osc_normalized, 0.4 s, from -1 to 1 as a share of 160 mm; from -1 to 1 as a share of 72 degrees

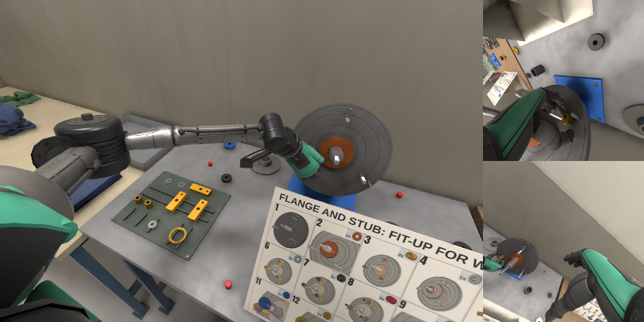R 473 -151 594, 0 0 -100, 100 0 0, 96, tips 15 -12 123, 21 106 124, 4 106 125, -13 107 122, -28 104 102. L 587 80 161, 88 5 -47, 27 76 59, 40, tips 14 -20 124, 24 -74 126, 6 -74 125, -10 -41 62, -22 -40 57. Base. Head 26 39. Camera 89 37 563, 68 33 -65, 43 -90 -1

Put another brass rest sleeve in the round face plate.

[0.000, 0.000, 0.000, 0.000, 0.000, 0.000, -1.00, 0.000, 0.000, 0.000, 0.000, 0.000, 0.000, 0.000, 0.000, 0.000, 0.000, 0.000, 0.000, 0.000, 0.000, 0.000, -0.194, 0.013, 0.083, 0.002, 0.005, 0.000, 0.16, 0.000, 0.000, 0.000, 0.000, 0.000, 0.000, 0.000, 0.000, 0.000, 0.000, 0.000, 0.017, -0.001, 0.000, 0.008, 0.000, 0.000, 0.000, 0.000, 0.000]
